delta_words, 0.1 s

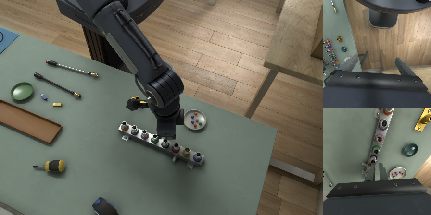R 33 733 357, 8 100 -2, 4 2 100, 12. L 96 474 770, 0 100 0, 56 0 83, 110. Camera 808, 1 85 52, 100 -2 0

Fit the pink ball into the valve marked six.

R right 26 up 5 away 21 tipnear 1 cw 5 tipright 8 L right 0 tipaway 0
